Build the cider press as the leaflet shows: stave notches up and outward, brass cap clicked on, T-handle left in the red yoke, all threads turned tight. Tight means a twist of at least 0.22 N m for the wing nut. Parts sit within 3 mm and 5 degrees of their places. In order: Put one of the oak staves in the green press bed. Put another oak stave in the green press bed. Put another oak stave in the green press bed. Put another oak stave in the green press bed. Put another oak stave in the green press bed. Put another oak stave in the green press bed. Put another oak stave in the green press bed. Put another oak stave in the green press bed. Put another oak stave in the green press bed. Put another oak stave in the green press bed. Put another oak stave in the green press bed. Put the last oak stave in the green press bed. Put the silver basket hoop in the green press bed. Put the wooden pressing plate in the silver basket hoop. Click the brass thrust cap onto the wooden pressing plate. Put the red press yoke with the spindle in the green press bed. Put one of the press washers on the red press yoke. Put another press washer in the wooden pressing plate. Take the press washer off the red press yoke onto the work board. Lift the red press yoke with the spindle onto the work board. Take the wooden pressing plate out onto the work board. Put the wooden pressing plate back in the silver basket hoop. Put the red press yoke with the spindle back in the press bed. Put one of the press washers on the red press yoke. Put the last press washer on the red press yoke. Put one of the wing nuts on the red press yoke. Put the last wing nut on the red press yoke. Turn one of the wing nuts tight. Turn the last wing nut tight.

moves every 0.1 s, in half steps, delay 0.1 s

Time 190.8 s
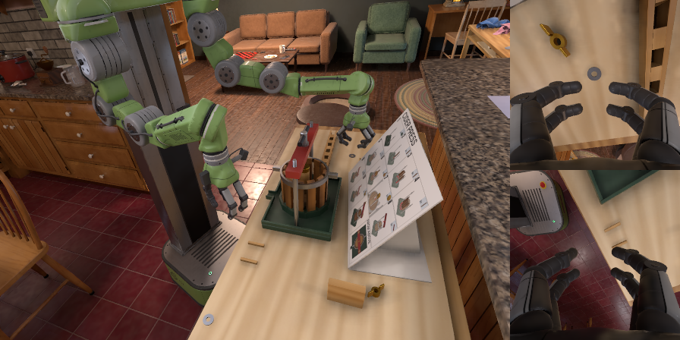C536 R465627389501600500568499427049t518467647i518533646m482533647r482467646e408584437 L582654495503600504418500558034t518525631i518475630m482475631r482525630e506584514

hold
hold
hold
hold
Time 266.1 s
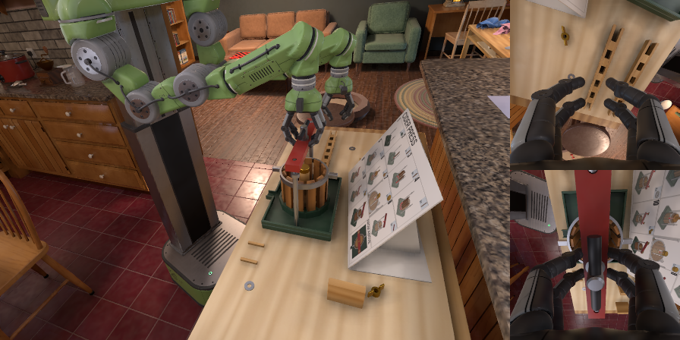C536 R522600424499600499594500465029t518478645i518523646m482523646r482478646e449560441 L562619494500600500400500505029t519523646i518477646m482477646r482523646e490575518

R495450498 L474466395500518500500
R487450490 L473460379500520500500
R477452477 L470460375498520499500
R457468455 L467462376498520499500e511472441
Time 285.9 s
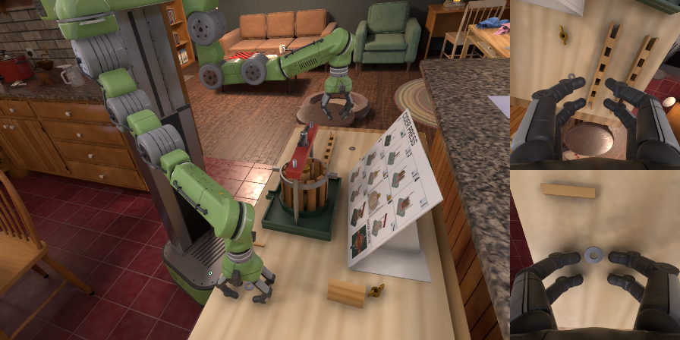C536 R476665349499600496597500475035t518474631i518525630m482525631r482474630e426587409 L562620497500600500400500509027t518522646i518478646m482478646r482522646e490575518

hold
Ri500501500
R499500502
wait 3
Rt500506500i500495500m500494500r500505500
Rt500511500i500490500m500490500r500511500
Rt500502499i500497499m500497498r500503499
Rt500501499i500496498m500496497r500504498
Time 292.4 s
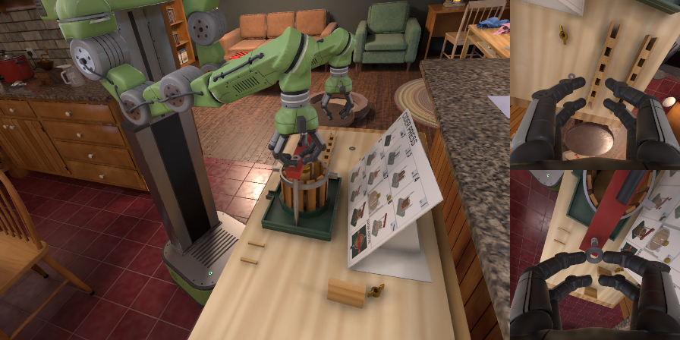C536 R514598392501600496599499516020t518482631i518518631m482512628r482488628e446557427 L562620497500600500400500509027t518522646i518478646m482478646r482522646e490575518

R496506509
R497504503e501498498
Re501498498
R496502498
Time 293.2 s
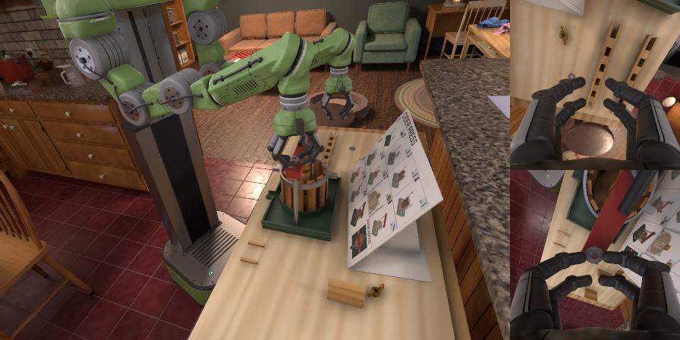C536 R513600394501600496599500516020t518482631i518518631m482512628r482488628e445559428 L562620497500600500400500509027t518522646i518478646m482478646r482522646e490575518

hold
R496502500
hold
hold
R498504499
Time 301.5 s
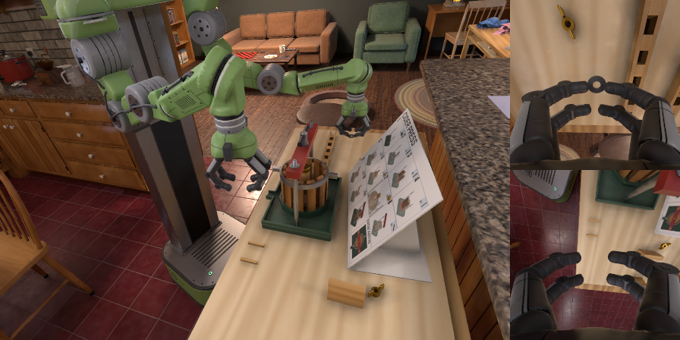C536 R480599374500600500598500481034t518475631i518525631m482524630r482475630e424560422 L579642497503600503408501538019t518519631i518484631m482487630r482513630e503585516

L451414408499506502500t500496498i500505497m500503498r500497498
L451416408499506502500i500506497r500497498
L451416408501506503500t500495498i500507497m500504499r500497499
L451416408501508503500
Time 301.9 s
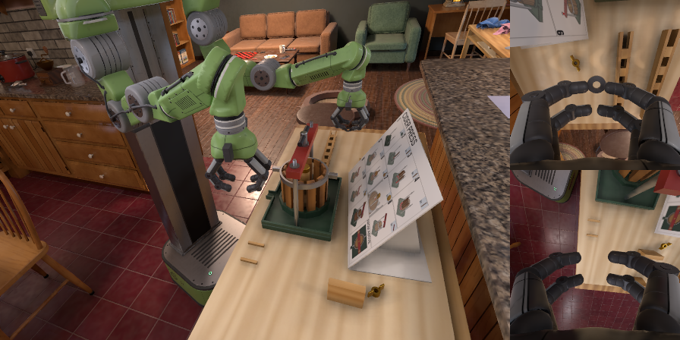C536 R480599374500600500598500481034t518475631i518525631m482524630r482475630e424560422 L570625479503600504409501542019t518519631i518484631m482489628r482511628e499577509

L451416408499508502500
L451416408499506502500i500506498m500499501r500500501
L453420414499506502500t500497499i500505498m500498501r500502501
L463436431m500497501r500502501
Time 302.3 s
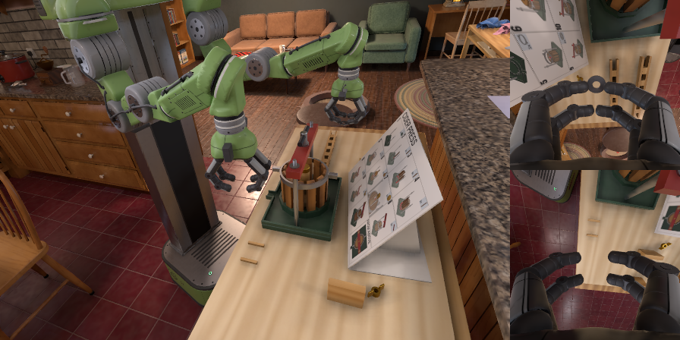C536 R480599374500600500598500481034t518475631i518525631m482524630r482475630e424560423 L560608461503600504411501546018t518519631i518484631m482491628r482509628e496565500

L473454453499504502500i500504498r500502501e501468472
L484476478t500498499m500498501r500502501
hold
hold
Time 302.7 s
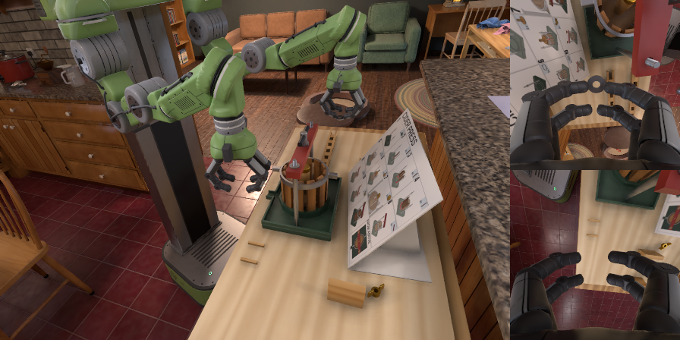C536 R480599374500600500598500481034t518475631i518525631m482524630r482475630e424560423 L555598450503600504413500549018t518519631i518484631m482489629r482511630e495558494

hold
hold
hold
L499500502
hold
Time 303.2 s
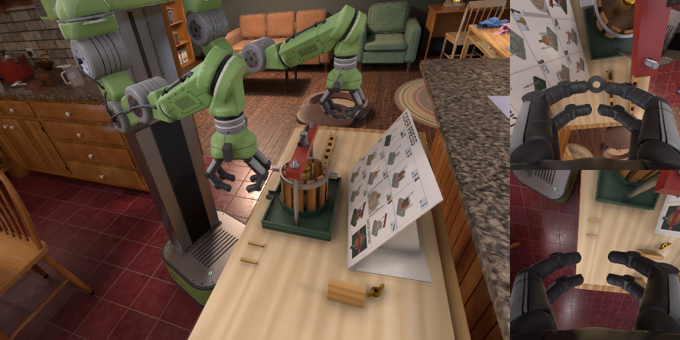C536 R480599374500600500598500481034t518475631i518525631m482524630r482475630e424560423 L555598450502600504413500549018t518519631i518484631m482488630r482512630e495557494

Li500503499m500499501
hold
hold
B499497504
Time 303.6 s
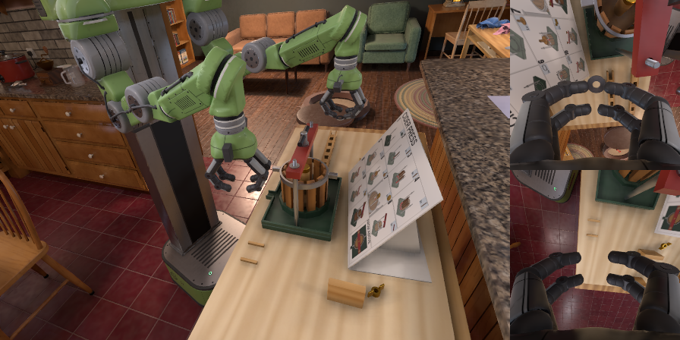C536 R480599374500600500598500481034t518475631i518525631m482524630r482475630e424560423 L555599450502600504413500549018t518519631i518484632m482488630r482512630e495558494

B497488516
B493475534
B490462551
B488452563
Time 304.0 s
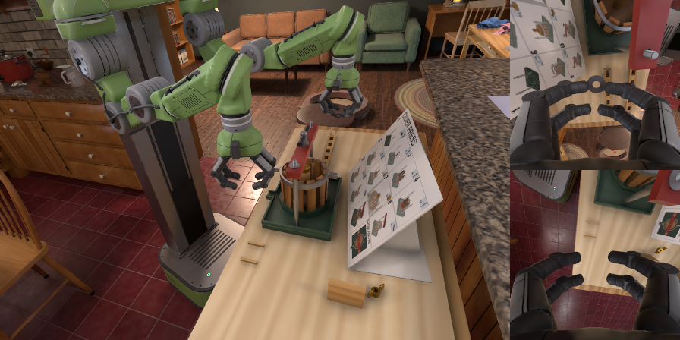C536 R484599376500600500599500488034t518475631i518525631m482524630r482475630e423560421 L554599457501600504410500543018t518519631i518484632m482487631r482512630e492558496

B488447569
B488446570
B488450566
B490458556
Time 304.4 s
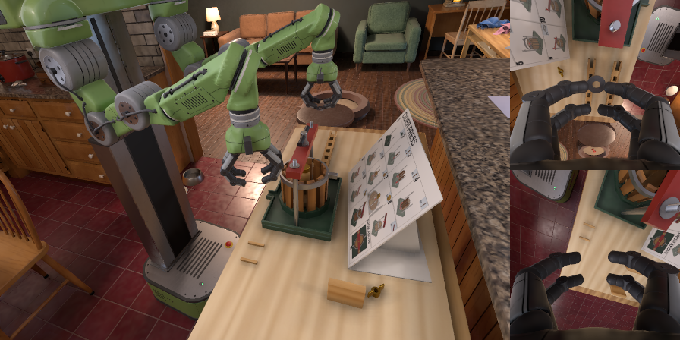C536 R488599379501600500600499507034t518475631i518525631m482524630r482475630e422560413 L541598472502600504403501525018t518519631i518484632m482487631r482512630e475558499

B492469542
R501498507500500500500 B496483524
hold
hold
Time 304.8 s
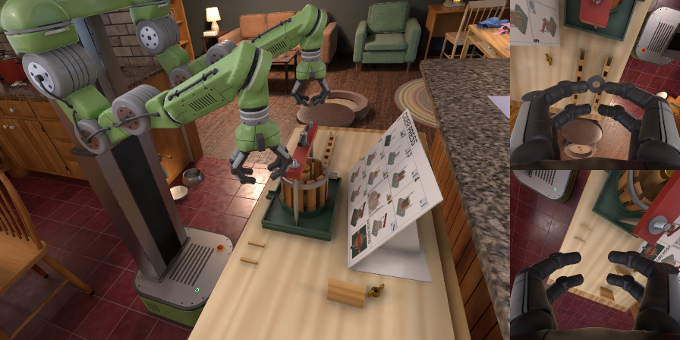C536 R492599382500600501599500517034t518475631i518525631m482524630r482475630e423560408 L535598479501600504401500515018t518519631i518484632m482487631r482512630e465558501

hold
hold
R495498498
hold
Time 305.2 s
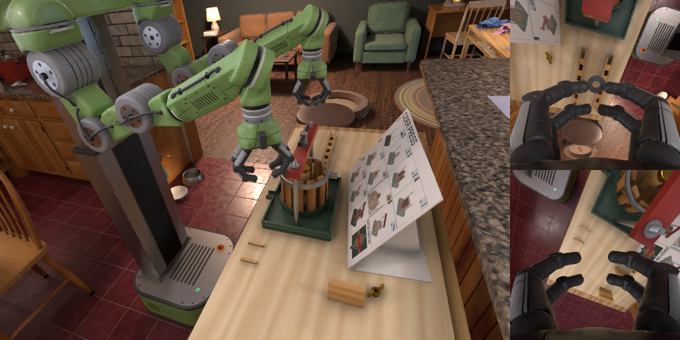C536 R493599383500600500599500517034t518475631i518525631m482524630r482475630e423560408 L536599481501600504401500515018t518519631i518484632m482487631r482512630e465558501

hold
hold
hold
L496490485
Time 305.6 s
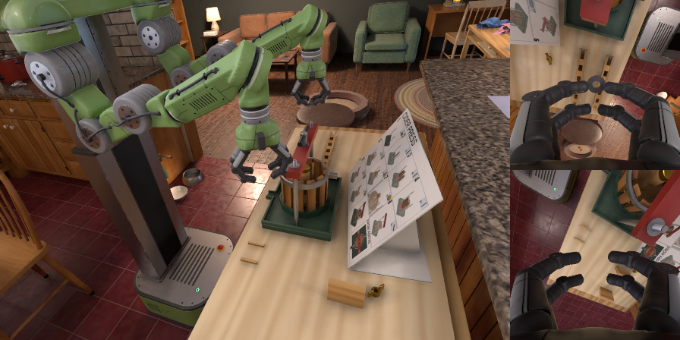C536 R492599382500600500599500517034t518475631i518525631m482524630r482475630e423560408 L536599480501600504401500515018t518519631i518484632m482487631r482512630e464558501

L489480460
L485470430e507480464
L480468411e509480454
L483478414
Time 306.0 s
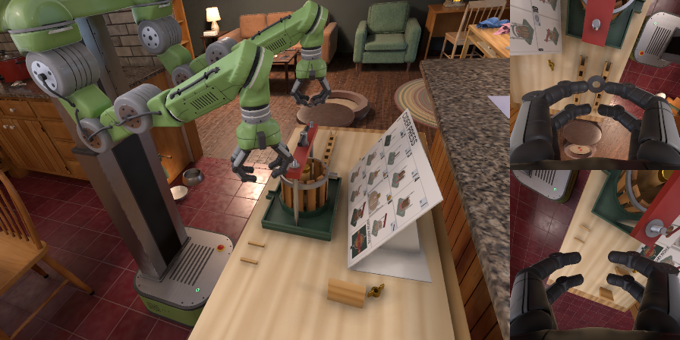C536 R492599383500600500599500517034t518475631i518525631m482524630r482475630e423560408 L534595470501600504401500515018t518519631i518484632m482487631r482512630e465555497

L485496434
L492520464
L495530487
L496524498
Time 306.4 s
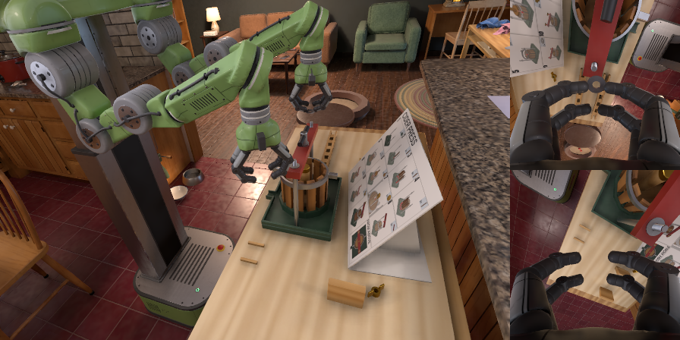C536 R492599382500600500599500517034t518475631i518525631m482524630r482475630e423560408 L532596458501600505401500515018t518519631i518484632m482487631r482512630e465553490

hold
hold
hold
hold
L499502493
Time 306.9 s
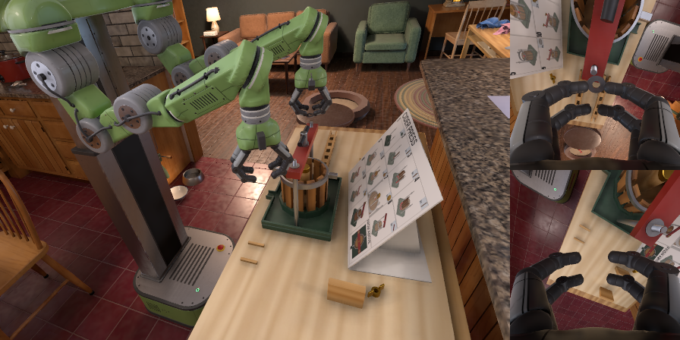C536 R492599382500600500599500517034t518475631i518525631m482524630r482475630e423560408 L532598458501600504401500515018t518519631i518484632m482487631r482512630e465556490

L502506486498500499500
L502508486
L500506489
L498504495
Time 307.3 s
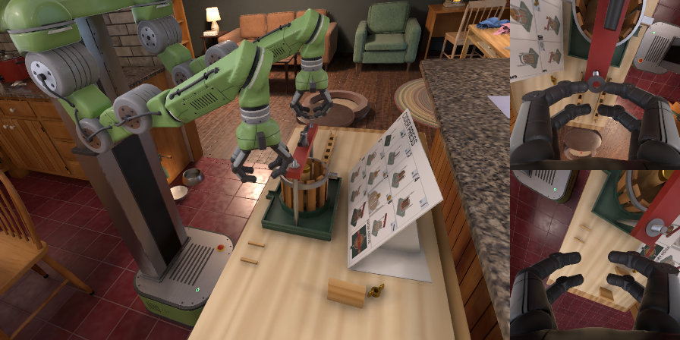C536 R492599382500600500599500517034t518475631i518525631m482524630r482475630e423560408 L532599456501600504401500515018t518519631i518484632m482487631r482512630e466556489

L496502498
L497504501
hold
L497504501
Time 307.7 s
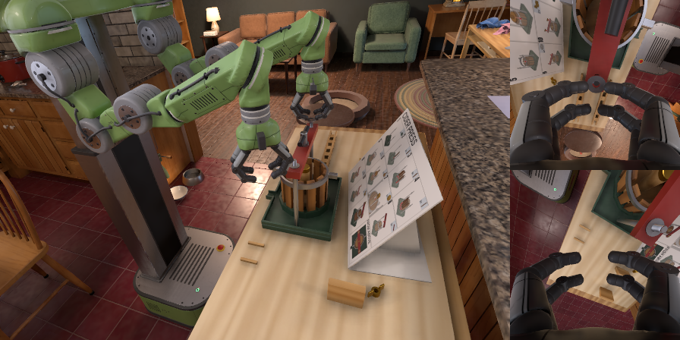C536 R492599382500600500599500517034t518475631i518525631m482524630r482475630e423560408 L532600455501600504401501515018t518519631i518484632m482487631r482512630e466557488

L497504501
L497506501
L497504501
L497504501
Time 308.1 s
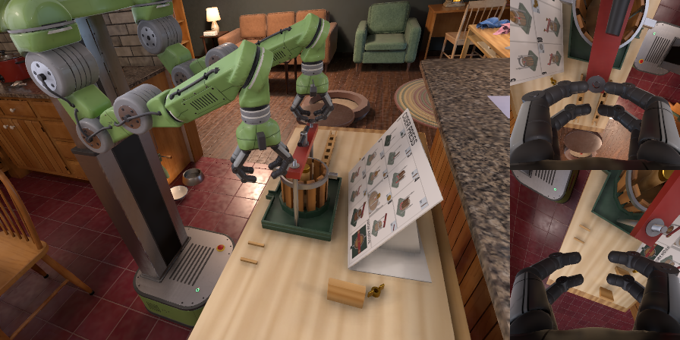C536 R492599382500600500599500517034t518475631i518525631m482524630r482475630e423560408 L533601455501600504401501515018t518519631i518484632m482487631r482512630e466558488

hold
hold
hold
L497502503
L497508503
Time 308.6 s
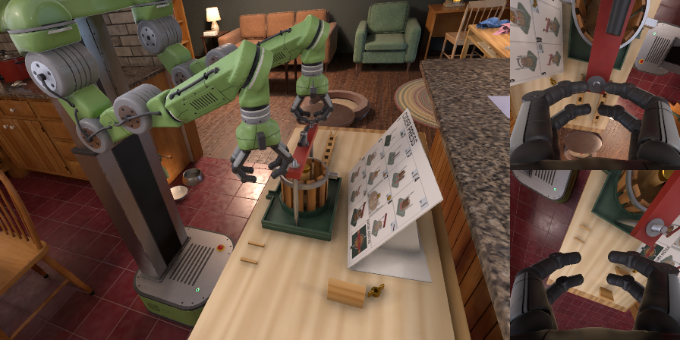C536 R492599382500600500599500517034t518475631i518525631m482524630r482475630e423560408 L533602455501600503401501515018t518519631i518484632m482487631r482512630e466558488

L498512504
L499512502
L497510501
L497508501
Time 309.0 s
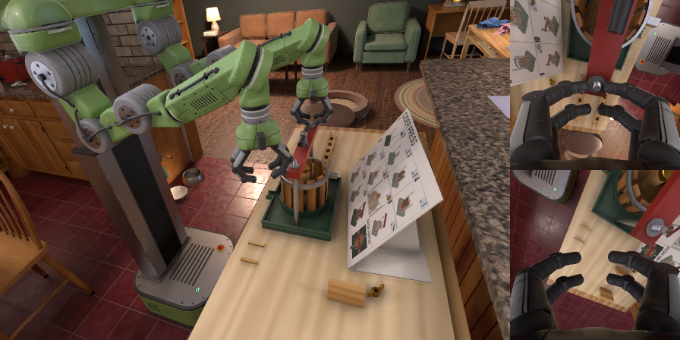C536 R492599382500600500599500517034t518475631i518525631m482524630r482475630e423560408 L533604455501600503401501515018t518519631i518484632m482487631r482512630e465560488

hold
hold
L497498503
hold
